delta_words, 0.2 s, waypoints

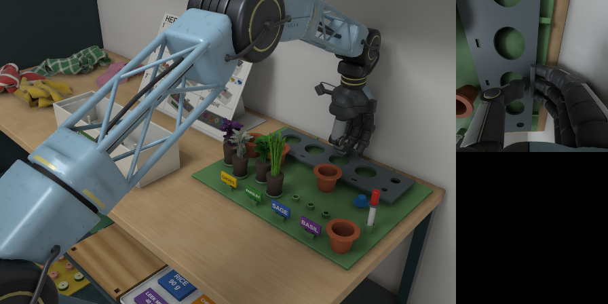R 308 614 1052, 5 100 5, 71 -7 70, 3, tips 0 -14 175, 30 12 178, 0 13 178, -30 13 178. Base. Camera 662, 0 51 86, 100 0 0

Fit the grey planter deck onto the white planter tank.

R right 2 up 44 away 2 tipaway 0 close 3t500525486i500485493m500485494r500485494 B500500500
